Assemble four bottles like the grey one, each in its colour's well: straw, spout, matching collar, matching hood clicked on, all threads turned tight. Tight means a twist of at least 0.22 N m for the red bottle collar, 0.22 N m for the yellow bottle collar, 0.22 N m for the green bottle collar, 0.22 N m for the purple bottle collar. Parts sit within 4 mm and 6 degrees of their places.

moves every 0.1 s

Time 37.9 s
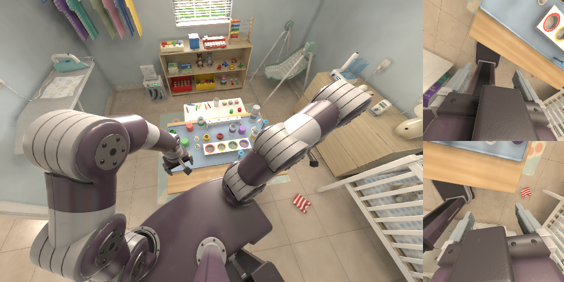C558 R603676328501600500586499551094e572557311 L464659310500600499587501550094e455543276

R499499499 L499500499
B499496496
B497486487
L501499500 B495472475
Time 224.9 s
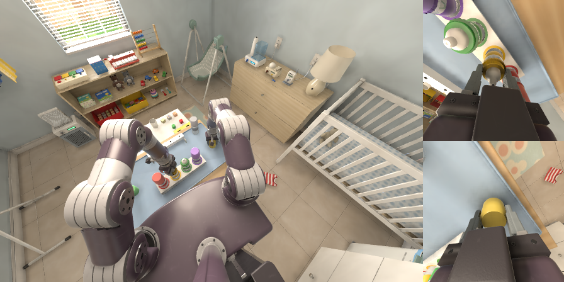C558 R503728386500600500599500515052e509607355 L442702323500600500479500402047e442578302

L500504499500500500490
L499507498
L499511498
L499514498500501500500
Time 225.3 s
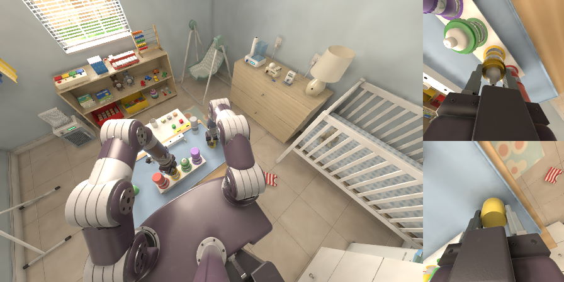C558 R503728386500600501599500515052e508607356 L442702323500600500479500402047e441578303

L499514498500506500500
L499514497500511500500
L499513497500514500500
L499512498500514500500
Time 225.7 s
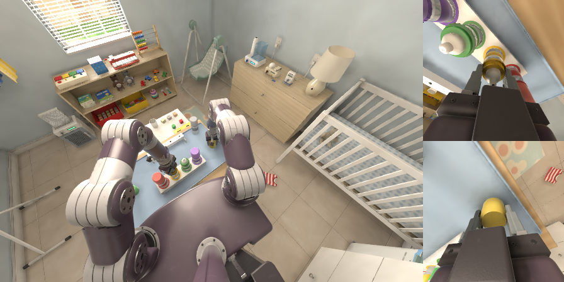C558 R503728386500600501599500515052e508608356 L442702323500600500468500405047e441579303

L498512498500511500500
L498512498501508500500
L498512498501506500500
L498512499501506500500
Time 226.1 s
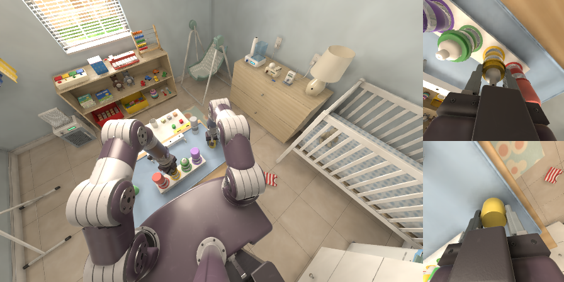C558 R503728386500600501599500515052e508607356 L442702323500600500457500410047e441579304

L498512499501506500500
L498512499501506500500
L498512499501505500500
L498512499501505500500
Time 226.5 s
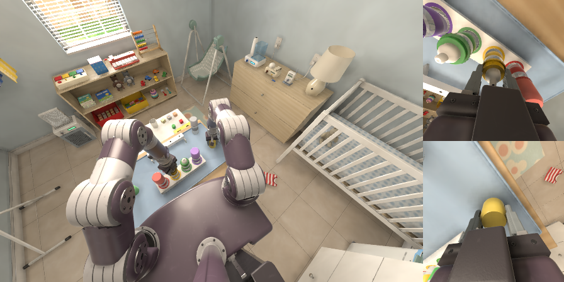C558 R503728386500600501599500515052e508607356 L442702323500600500451500413047e441579304

L498512499501506500500
L498512499501506500500
L498512499501506500500
L498512499501506500500
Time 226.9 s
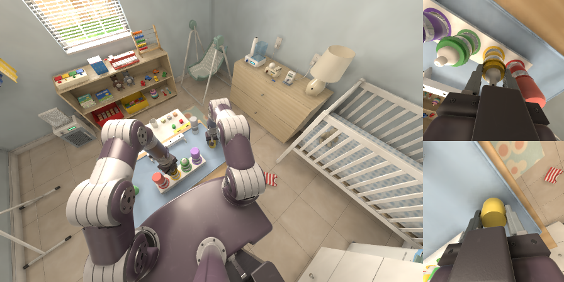C558 R503728386500600501599500515052e508607356 L442702323500600500446500416047e442579304

hold
hold
R498490501 L498507499
R498479500 L498502499501501499514
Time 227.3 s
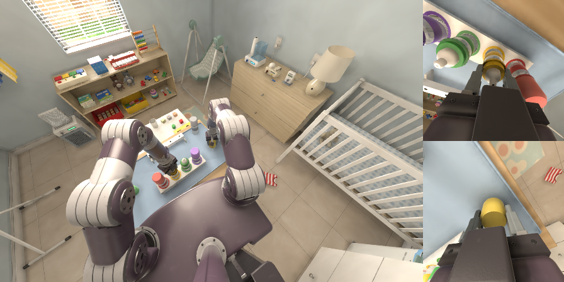C558 R503726386500600501599500515052e508606355 L442702323500600500443500418047e442578303

R498466499 L498501499
R497456496
R494450493499501500500
R491448490499502500500 L499499499
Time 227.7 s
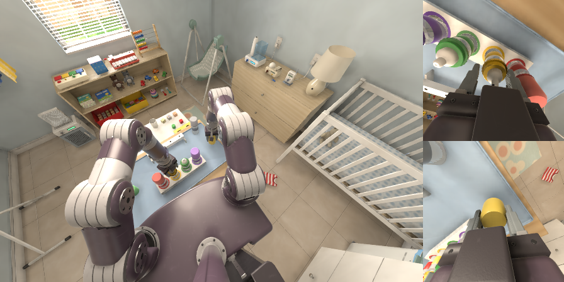C558 R502709385500600501599500514052e508590352 L442702322500600500443500418061e441578303

R486450486499502499500 L499490500
R482453481499502499500 L498477500500499500500
R477458475499503500500 L496464498500494500500
R472464470499503500500 L493455496500487500511
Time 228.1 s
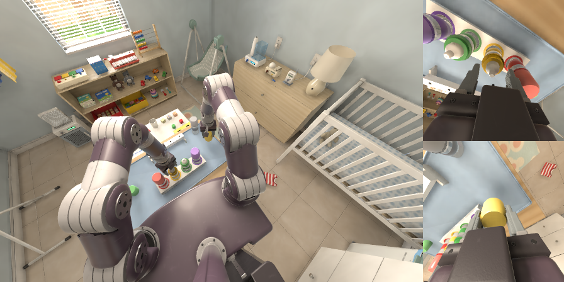C558 R495690378500600501599500511052e505572343 L441694322500600500445500416061e441570299

R467472465500503500500 L484454492500476500500
R465479463 L473460489500467500500
R463486461499502500500 L462476486500462500500
R462491460499503500500 L454493483499461499500
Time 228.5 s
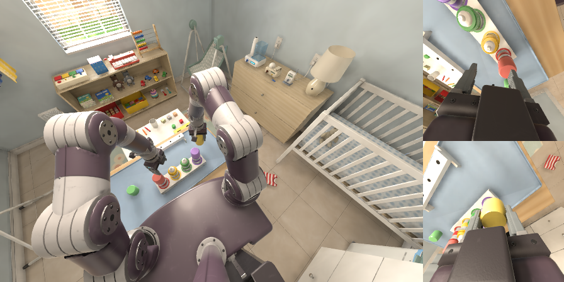C558 R480680364500600501600500507052e497562332 L431678319500600501485501401072e435557289

R462494460499503500500 L451509482499461499500
R461495460499503500500 L451518482499460500500
R461496461 L453525482499460500500
R462497460499502500500 L454527482500461501500
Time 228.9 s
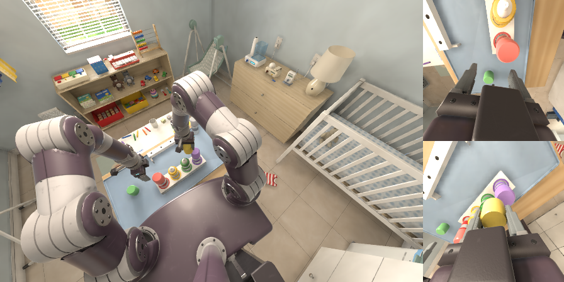C558 R465678348501600501600499503052e488559322 L412684312501600500541500409072e421561288

R461498460499503501500 L454529482500460501500
R461500460499503501500 L455529483500460500500
R463503462499502500500 L456530483500460500500
R466507465499502500500 L456531483500461501500
